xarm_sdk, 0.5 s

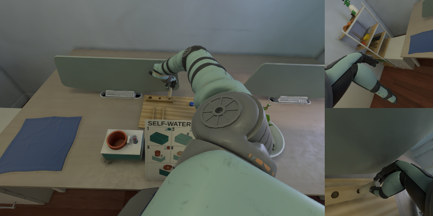R 418 -666 874, 0 0 -100, -18 -98 0, 14, tips 13 25 104, 17 51 105, 3 52 105. L 385 409 1393, 0 0 -100, -100 0 0, 81, tips 13 10 103, 18 -89 104, 3 -90 105. Base. Head -54 48. Camera 56 -65 1482, 37 -54 -75, -81 -59 3
right.set_servo_cartesian([418.5, -666.0, 874.5, 179.9, -0.1, -10.2])
right.set_gripper_position(152)
right.move_thumb(12.9, 24.8, 104.0)
right.move_index(17.3, 51.2, 105.1)
right.move_middle(3.1, 52.3, 104.8)
left.set_servo_cartesian([385.1, 409.1, 1392.8, 180.0, 0.3, -90.1])
left.set_gripper_position(850)
left.move_thumb(12.7, 10.4, 103.3)
left.move_index(17.8, -89.1, 104.3)
left.move_middle(3.4, -89.5, 105.2)
base.move(0.0, 0.0, 0.0)
head.move(-53.7, 47.6)

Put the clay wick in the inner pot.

right.set_servo_cartesian([418.7, -616.1, 960.5, 180.2, 0.1, -11.2])
right.set_gripper_position(0)
right.move_thumb(14.8, 42.6, 97.8)
right.move_index(17.0, 40.0, 100.6)
right.move_middle(3.5, 46.6, 102.7)
left.set_servo_cartesian([384.3, 409.3, 1392.9, 180.0, 0.2, -90.1])
head.move(-53.5, 47.6)
